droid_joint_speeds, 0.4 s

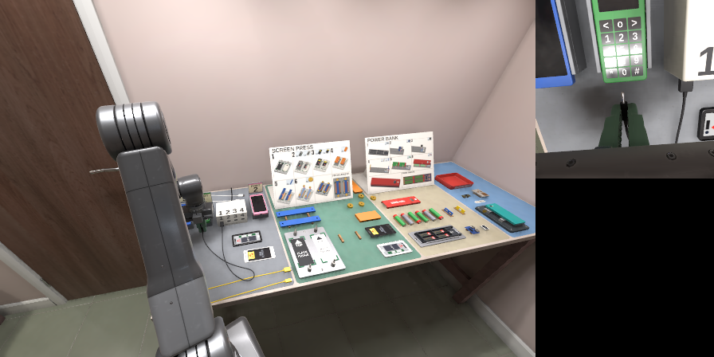R joints 7 47 89 0 44 13, 548 -123 848, 0 0 -100, -34 -94 0, 7. Torso joints 457. Base. Camera -93 -47 1516, 70 -43 -58, -52 -85 0

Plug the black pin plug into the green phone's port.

[0.03, 0.02, -0.05, 0.00, 0.03, -0.03, 1.00, 0.000, 0.000, 0.000, 0.000]
